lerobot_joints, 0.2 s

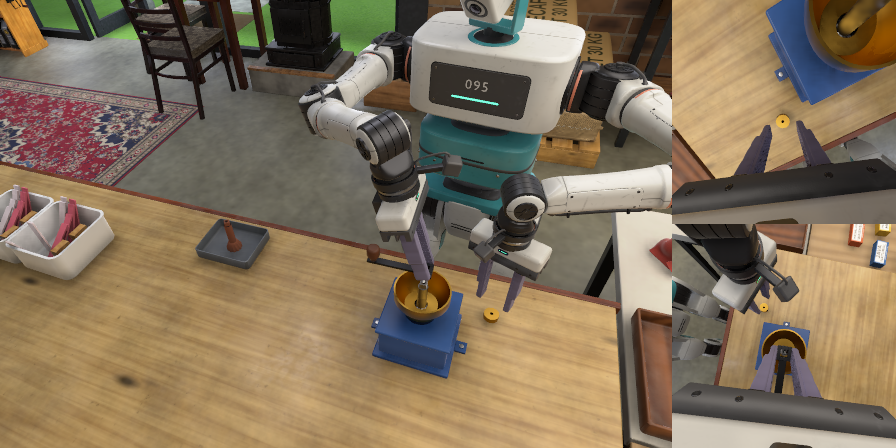R joints 92 3 -67 59 -89 98 -44, 530 48 1095, -5 28 -96, 98 18 0, 25. L joints 98 41 -103 110 -87 81 56, 424 165 950, 0 0 -100, -20 -98 0, 46. Torso joints 401. Base. Camera 1032 211 1695, -60 -40 -69, -50 86 -7
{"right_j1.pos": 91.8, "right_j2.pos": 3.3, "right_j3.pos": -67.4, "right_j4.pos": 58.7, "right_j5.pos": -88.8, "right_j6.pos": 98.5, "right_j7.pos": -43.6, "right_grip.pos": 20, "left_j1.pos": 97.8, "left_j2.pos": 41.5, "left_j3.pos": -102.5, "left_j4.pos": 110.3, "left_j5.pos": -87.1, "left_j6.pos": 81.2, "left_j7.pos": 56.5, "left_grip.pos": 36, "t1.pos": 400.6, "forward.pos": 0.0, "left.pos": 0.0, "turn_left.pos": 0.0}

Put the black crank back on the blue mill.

{"right_j1.pos": 91.2, "right_j2.pos": 3.1, "right_j3.pos": -67.6, "right_j4.pos": 57.6, "right_j5.pos": -88.8, "right_j6.pos": 98.2, "right_j7.pos": -45.0, "right_grip.pos": 0, "left_j1.pos": 96.3, "left_j2.pos": 41.4, "left_j3.pos": -103.3, "left_j4.pos": 110.0, "left_j5.pos": -88.7, "left_j6.pos": 80.0, "left_j7.pos": 57.8, "left_grip.pos": 36, "t1.pos": 400.6, "forward.pos": -0.1, "left.pos": 0.0, "turn_left.pos": 0.0}
